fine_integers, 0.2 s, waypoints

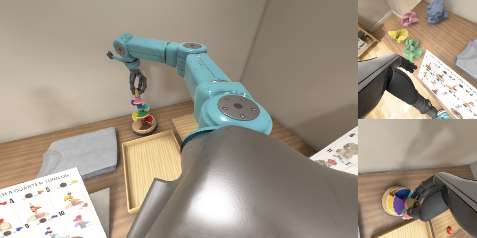R 481 -570 261, 9 41 -91, -18 -89 -42, 22, tips 15 26 124, 24 61 125, 6 65 125. L 585 131 406, -31 -40 -86, -79 -40 47, 96, tips 15 12 123, 21 -106 124, 4 -106 125. Base. Head -71 43. Camera 81 -78 630, 24 -69 -69, -94 -33 0
48120,-56961,26074,-26950,2696,-696,2163,1503,2648,12432,2385,6147,12513,643,6474,12494,58528,13113,40553,22662,-13106,-950,9600,1520,1198,12310,2118,-10568,12423,410,-10622,12529,0,0,0,-12342,7558

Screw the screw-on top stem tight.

48109,-56768,25878,-25661,9107,-1945,686,1991,4753,11823,2200,5347,12215,623,5412,12127,58603,13105,40515,22662,-13102,-958,9600,1520,1198,12310,2118,-10568,12423,410,-10622,12529,6,4,-1,-12324,7557
